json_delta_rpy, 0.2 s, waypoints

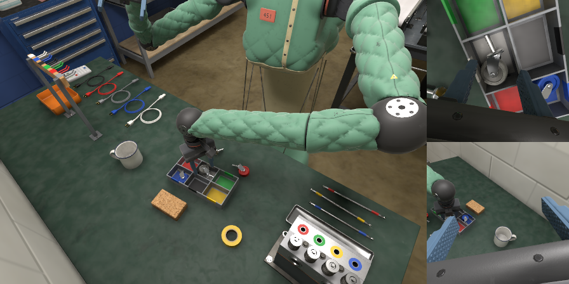R 534 -386 482, 81 46 -35, 57 -73 37, 110. L 691 -51 50, 7 12 -99, 83 -56 -1, 54. Camera 1058 282 760, -52 -38 -76, -50 86 -9

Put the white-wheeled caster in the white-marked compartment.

{"right": {"position": {"x": -0.1, "y": 0.0, "z": 0.1}, "rotation": {"roll": -0.1, "pitch": -0.1, "yaw": 0.0}}, "left": {"position": {"x": 0.0, "y": 0.1, "z": -0.1}, "rotation": {"roll": 0.0, "pitch": -0.1, "yaw": 0.0}}}
